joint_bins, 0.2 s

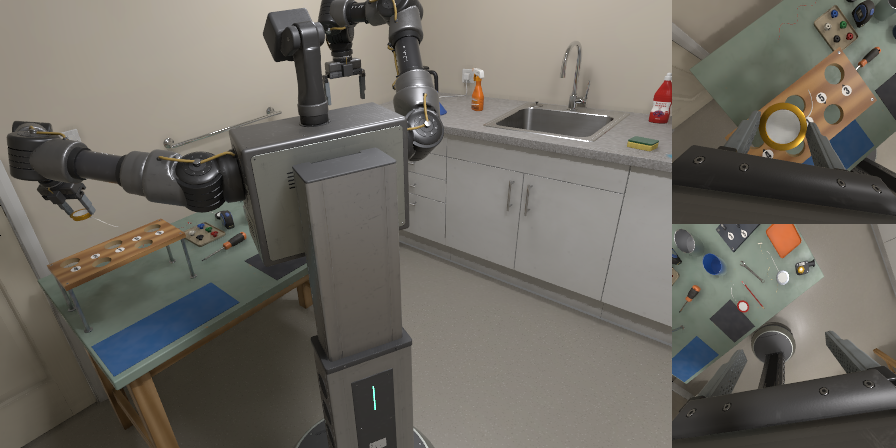R joints 140 18 -134 79 -77 50 138, 564 -266 515, 0 0 -100, 0 -100 0, 110. L joints 118 63 -126 63 -65 26 -113, 576 622 323, 34 -17 -92, -45 -90 0, 63. Torso joints 810. Base. Camera -890 270 870, 84 -26 -47, -34 -93 -10

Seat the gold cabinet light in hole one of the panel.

128 128 127 127 128 129 127 255 116 136 139 128 128 121 124 121 127 128 128 128
